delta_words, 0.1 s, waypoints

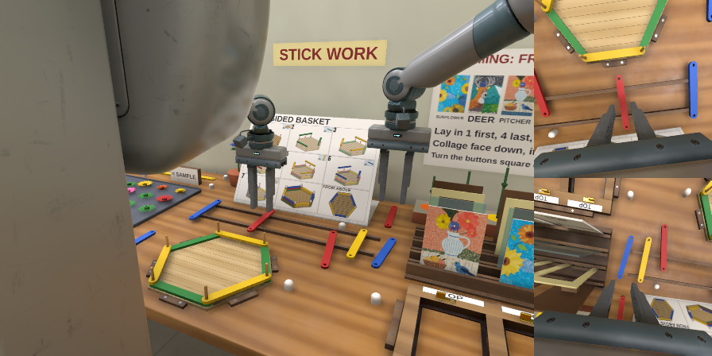R 293 318 780, 0 100 0, -90 0 44, 36. L -19 384 892, 0 100 0, -90 0 44, 36. Base. Camera 440, 0 32 95, 100 1 0

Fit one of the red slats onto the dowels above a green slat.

R right 0 tipaway 0 L down 10 close 9 B500500500
